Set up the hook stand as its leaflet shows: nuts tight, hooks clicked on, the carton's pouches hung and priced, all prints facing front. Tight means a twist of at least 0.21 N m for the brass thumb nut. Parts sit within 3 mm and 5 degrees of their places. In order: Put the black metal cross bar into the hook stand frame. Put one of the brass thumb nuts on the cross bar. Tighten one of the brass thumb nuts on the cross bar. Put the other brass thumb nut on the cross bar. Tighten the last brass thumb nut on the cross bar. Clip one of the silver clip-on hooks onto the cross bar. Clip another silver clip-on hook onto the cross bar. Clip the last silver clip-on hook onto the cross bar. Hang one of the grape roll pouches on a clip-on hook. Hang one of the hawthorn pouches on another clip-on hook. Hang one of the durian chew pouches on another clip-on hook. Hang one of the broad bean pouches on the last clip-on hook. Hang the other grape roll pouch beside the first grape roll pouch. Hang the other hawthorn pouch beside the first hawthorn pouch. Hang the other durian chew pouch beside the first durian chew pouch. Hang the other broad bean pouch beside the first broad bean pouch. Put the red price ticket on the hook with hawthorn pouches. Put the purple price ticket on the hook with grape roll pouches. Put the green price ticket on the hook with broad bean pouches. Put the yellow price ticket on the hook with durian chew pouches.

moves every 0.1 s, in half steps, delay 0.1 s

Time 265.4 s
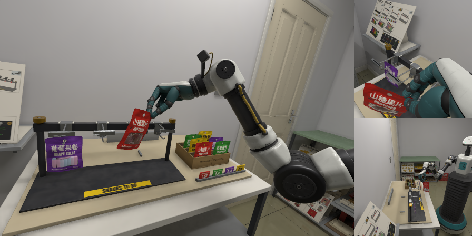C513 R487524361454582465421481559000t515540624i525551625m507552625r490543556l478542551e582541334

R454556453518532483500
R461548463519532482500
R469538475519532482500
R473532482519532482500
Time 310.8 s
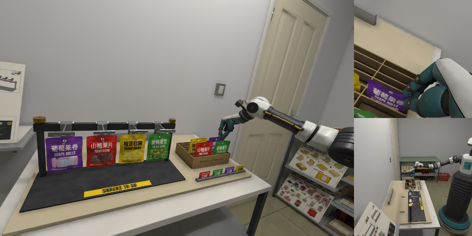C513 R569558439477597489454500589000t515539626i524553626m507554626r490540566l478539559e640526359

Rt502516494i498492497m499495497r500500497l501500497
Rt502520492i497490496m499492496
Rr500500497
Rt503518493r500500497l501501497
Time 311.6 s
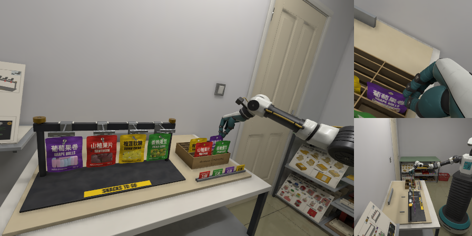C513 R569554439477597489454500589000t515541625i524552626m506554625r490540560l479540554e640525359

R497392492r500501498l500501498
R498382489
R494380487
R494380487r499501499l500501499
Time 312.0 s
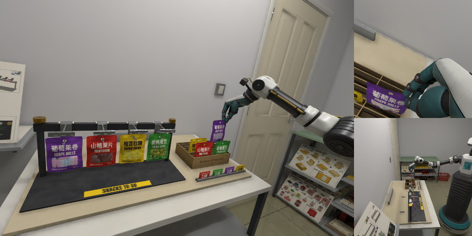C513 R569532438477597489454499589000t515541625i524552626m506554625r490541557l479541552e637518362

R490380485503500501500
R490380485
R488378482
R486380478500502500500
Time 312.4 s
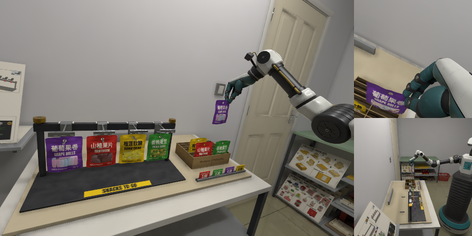C513 R567509436476597490454498589000t515541625i524552626m506554625r490542556l478542551e626510363

R483382475503502501500
R481382472
R478382467503500501500
R473384463503500501500
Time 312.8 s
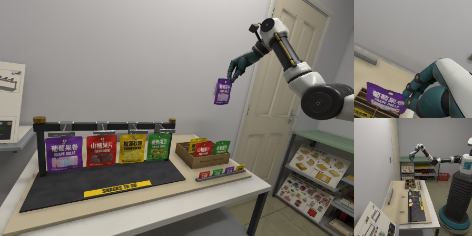C513 R563488433476597491455497589000t515541625i524552626m506554625r490542556l478542551e610495360

R466392456504502499500
R457400447504502499500
R447418435506502501500
R436438422
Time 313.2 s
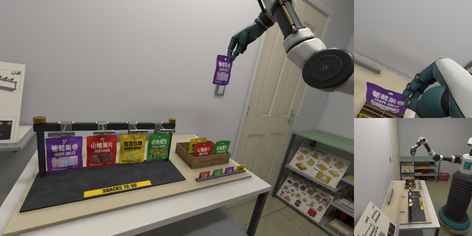C513 R555465423476597493456495590000t515541625i524552626m506554625r490542556l478542551e598477353

R429472415506502501500
R427504412506502501500
R429536415504502502500
R433554422503502501500
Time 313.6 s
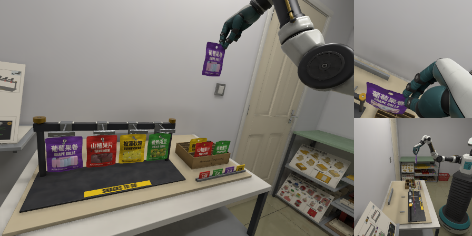C513 R540461406475597498457491590000t515541625i524552626m506554625r490542556l478542551e587478344

R439566427503502501500
R443574430503500501500
R447580435503500501500
R448584436503500501500
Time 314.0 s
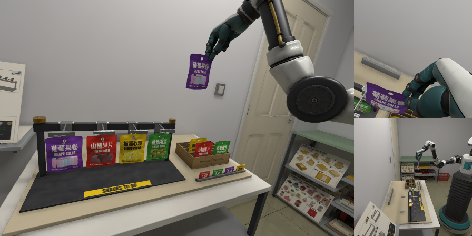C513 R528476392474597500458489590000t515541625i524552626m506554625r490542556l478542551e580495337

R450588440
R454590442501502502500
R455592444503502501500
R456594445504500502500
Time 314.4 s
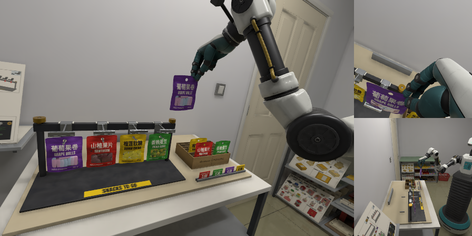C513 R517494381473596502460487591000t515541625i524552626m506554625r490542556l478542551e577512327

R456596448503500501500
R459594450503502501500
R459596450503502501500
R459596450504502502500
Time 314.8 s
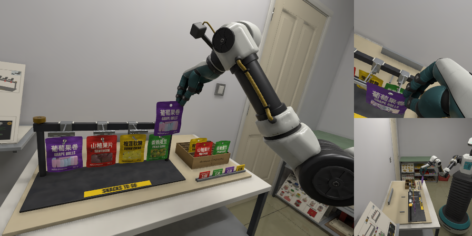C513 R508514371473596505460485591000t515541625i524552626m506554625r490542556l478542551e578526316

R461596452504502502500
R464592454506502501500
R471580460506502501500
R478556471506502501500
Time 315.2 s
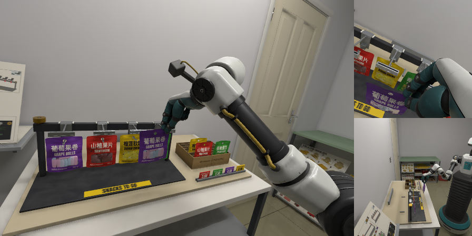C513 R500535362473596508462482591000t515541625i524552626m506554625r490542556l478542551e580537304

R487532480504500502500
R495512489
R499500496501500502500
hold
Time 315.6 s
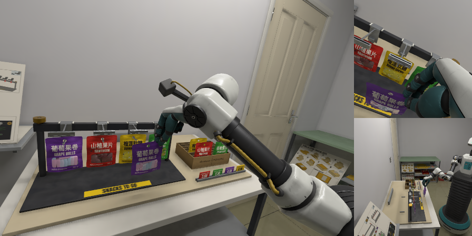C513 R498541359472595510462479590000t515541625i524552626m506554625r490542556l478542551e582540298

hold
hold
B505501504
B514503510
B524505518
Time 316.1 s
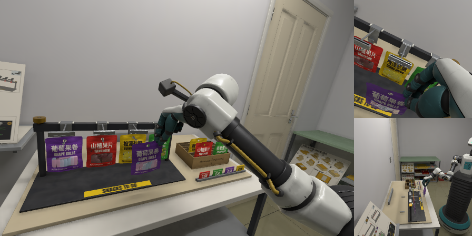C513 R497541359471595510462479590000t515541625i524552626m506554625r490542556l478542551e581540298

B533506524
B538507528
B540508529
B539508529
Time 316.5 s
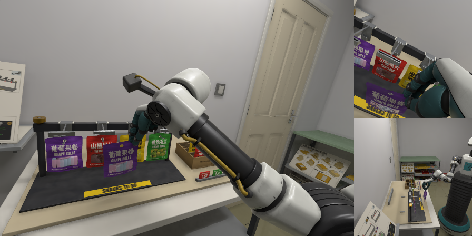C513 R477541352471595508456479588000t515541625i524552626m506554625r490542556l478542551e565540297

B535507526
B528505520
B520503514
hold
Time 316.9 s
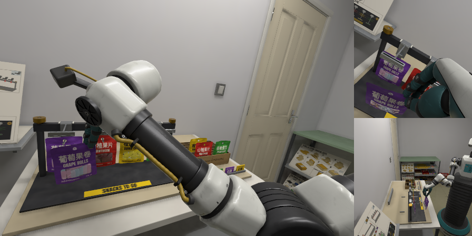C513 R454541342471595506450479584000t515541625i524552626m506554625r490542556l478542551e546541294

hold
hold
hold
hold
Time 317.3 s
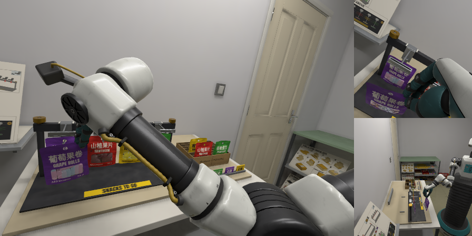C513 R452540341470595506449479584000t515541625i524552626m506554625r490542556l478542551e544541293

hold
hold
hold
hold
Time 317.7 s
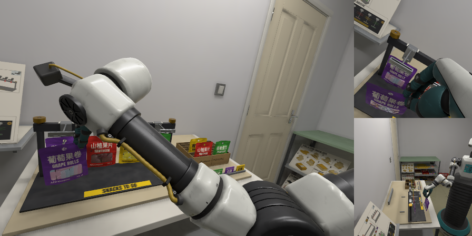C513 R451541341470595506449479584000t515541625i524552626m506554625r490542556l478542551e543540293

R497504509
R490512524
R480512542501498502500
R473506554501494502500
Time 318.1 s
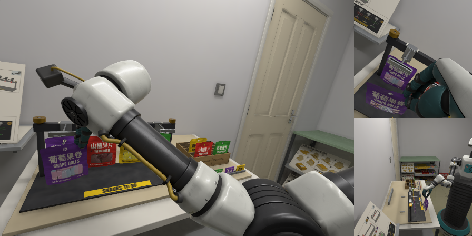C513 R450542343470595506449479584000t515541625i524552626m506554625r490542556l478542551e543540295

R472500552502490503500
R478498543502486503500
R485500527501480504500
R487502516499478503500
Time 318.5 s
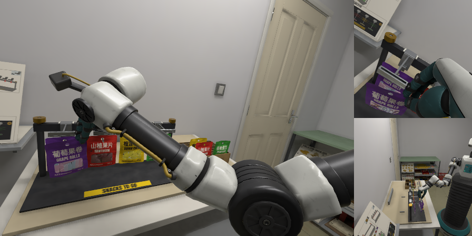C513 R444544353469595505444478580000t515541625i524552626m506554625r490542556l478542551e542536304

R484506506498484504500
R483506499498492504500
R487504494498496504500
hold
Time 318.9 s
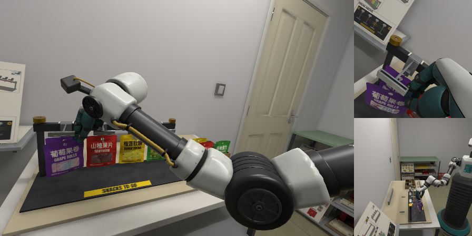C513 R441546356467594500436478573000t515541625i524552626m506554625r490542556l478542551e542535308

hold
hold
hold
R499496503499504498500
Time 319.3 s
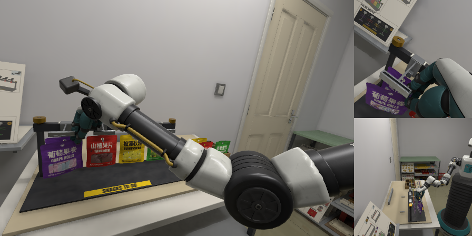C513 R440546355466594499436477573000t515541625i524552626m506554625r490542556l478542551e542535308

R498496508499506498500
R497494509499506498500
R497498507499506498500
R496496505497508499500
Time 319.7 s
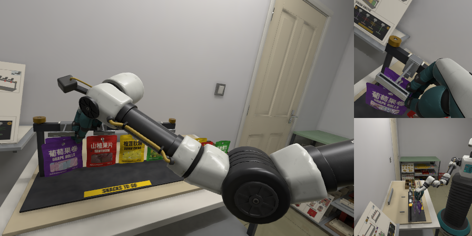C513 R439546357467594499438479575000t515541625i524552626m506554625r490542556l478542551e540533308

R498498504496508498500
R499500506499508498500
R499502506502510499500
R498502504502512499500
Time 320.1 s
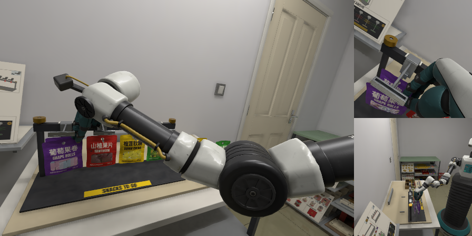C513 R438547359468595500442481579000t515541625i524552626m506554625r490542556l478542551e539530309

R498500504502514499500
R499498503502518496500
R498496501503522493500
R496492501503524491500
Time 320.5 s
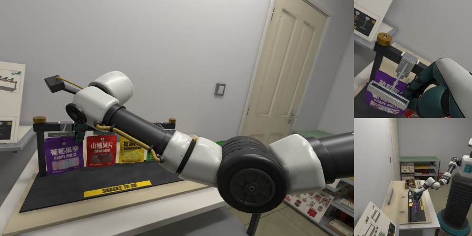C513 R438548360470595504451481585000t515541625i524552626m506554625r490542556l478542551e537528308

R497494502504524488500
R495492503504518488500
R496492505504512488500
R498492504
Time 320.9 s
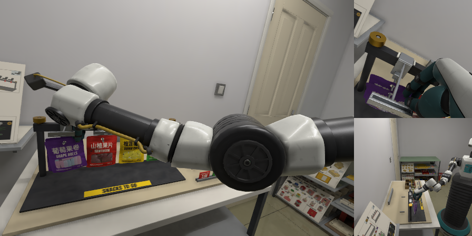C513 R437547362479597510462483591000t515541625i524552626m506554625r490542556l478542551e532518306

hold
hold
hold
R505494497t504516494r500501499
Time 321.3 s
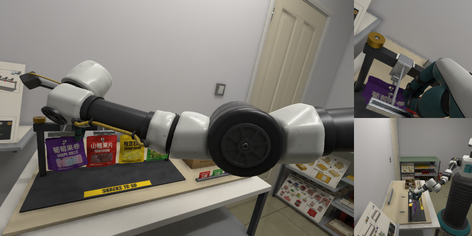C513 R436547362481598511463483591000t515541625i524552626m506554625r490542556l478542551e530512306

R504492495t502508497i499496498m500497498
R502492496t500499500i500501500m500501500r500499500
Rt500498500i500503500m500503500r500499501
Rt500496500i500504500m500504500
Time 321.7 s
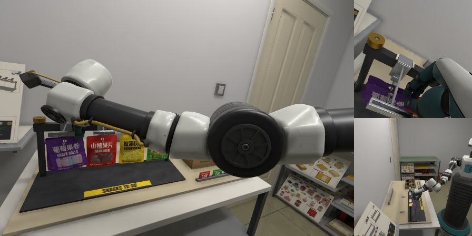C513 R436547362481598511463483591000t515540625i524554626m506555625r490542556l478542551e530513306

hold
Ri500503500m500501500r500500501l500499501
Rm500499500r500500502
Rl500499501
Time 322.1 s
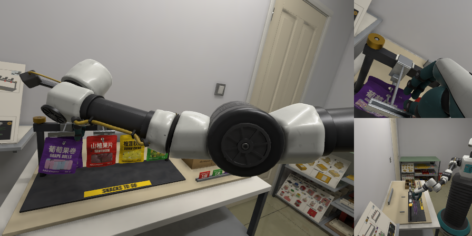C513 R436547362481598511463483591006t515537625i524557626m506558625r490542557l478541551e530512306

Rr500500502l500500502
Rt500499500
hold
Rl501500501
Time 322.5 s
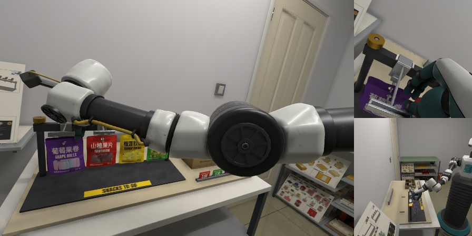C513 R436547362481598511463483591006t515537624i524558626m506557625r490542559l478541554e530512306

Rt500498500
hold
hold
hold
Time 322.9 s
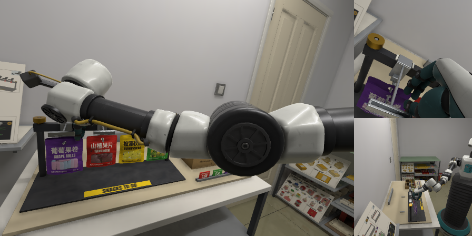C513 R436547362482598511463483591006t515537624i524558626m506557625r490542560l478541554e530512306

R505486497
R505472497
R508458497r500499501
R513448498t500501500i500499500r500500502l500500502
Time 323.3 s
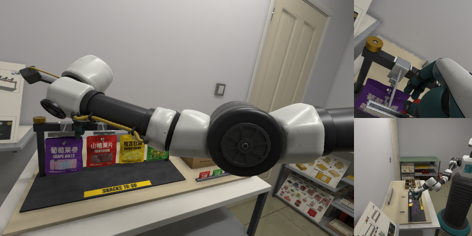C513 R436545362482598511463483591007t515536624i524558626m506557625r490542560l478541554e530512306

R518442505r500500502
R522444512497500499500t500495500i500506500m500506500r500500502
R522458519r500500502l500500502
R519476521494500499500r500500502
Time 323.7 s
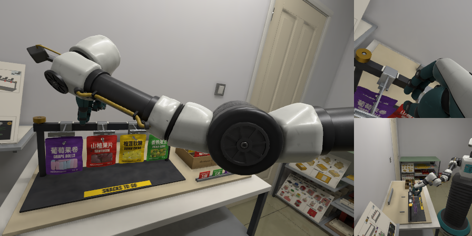C513 R440533364481598510463484592012t515534624i524560626m506560625r490541562l478541556e530512307

R512490514i500501500r500500502
Rr500500502l500499501
hold
Rr500499501
Rr500499501l501500501
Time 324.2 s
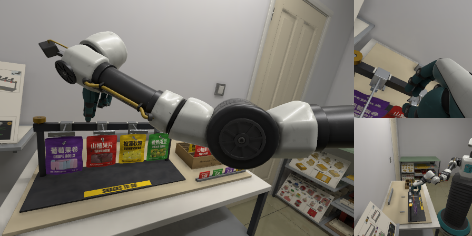C513 R441532367482598508463486592017t515531624i524563626m506563625r490541565l478540558e530512309

B501503496
Rl501500501 B502511483
Rl500499501 B504523465
B507534449
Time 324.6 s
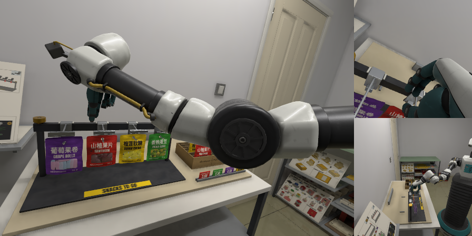C513 R445532370482598508466486593017t515531624i524563626m506563625r490540566l479540559e531511309

B509540439
B509543434
B508541438
B507535447
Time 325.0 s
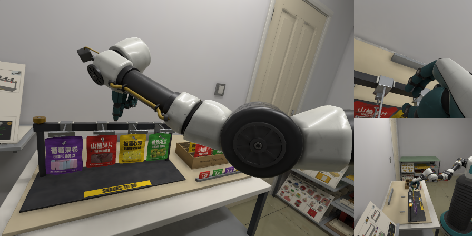C513 R461531378484598512483486597017t515531624i524563626m506563625r490540566l478539560e536511305

B506525461
B503513479
hold
hold
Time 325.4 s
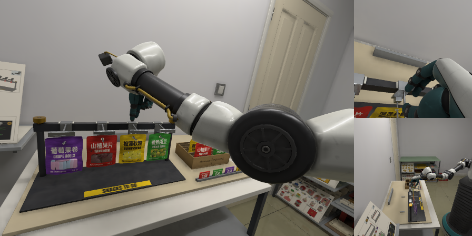C513 R471532383485598513492486599017t515531624i524563626m506563625r490540566l478539560e539511303

hold
hold
hold
hold
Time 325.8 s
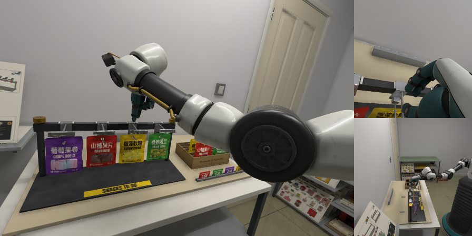C513 R472532384485598513492486599017t515531624i524563626m506563625r490540566l478539560e539512303

hold
hold
R522496504498496501500
R542496513498494501500
